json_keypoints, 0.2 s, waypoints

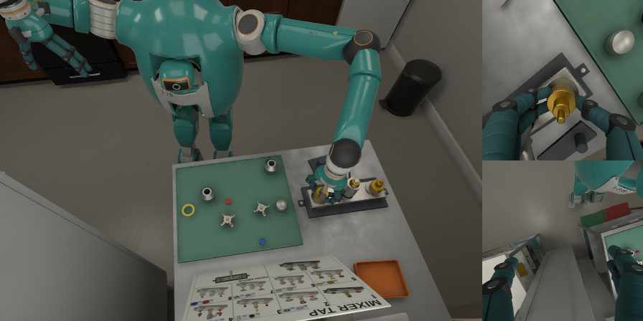R 289 -247 389, 0 0 -100, 0 100 0, 126, tips 0 -75 146, 12 74 147, -12 74 147. L 418 506 72, 0 0 -100, -44 -90 0, 30, tips 0 24 145, 12 -23 146, -12 -23 146. Base. Camera 795 306 877, -50 -7 -86, -13 99 -1
{"right": {"points": [289.0, -247.2, 508.7, 288.8, -320.1, 388.5, 288.8, -174.0, 388.8], "thumb": [0.0, -74.9, 145.6], "index": [11.5, 73.6, 146.7], "middle": [-11.5, 73.7, 146.7]}, "left": {"points": [417.2, 505.9, 192.3, 406.8, 483.3, 72.3, 428.7, 528.2, 72.3], "thumb": [0.0, 23.7, 144.5], "index": [11.5, -23.4, 146.1], "middle": [-11.5, -23.3, 146.0]}, "base": [0.0, 0.0, 0.000]}

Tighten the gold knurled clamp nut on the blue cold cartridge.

{"right": {"points": [288.9, -247.1, 508.8, 288.8, -320.0, 388.7, 288.8, -173.9, 388.9]}, "left": {"points": [417.4, 506.2, 192.5, 409.9, 489.9, 72.5, 426.0, 521.9, 72.5], "thumb": [0.0, 15.7, 142.5], "index": [11.5, -16.5, 145.1], "middle": [-11.5, -17.3, 145.0]}, "base": [0.2, 0.0, 0.000]}
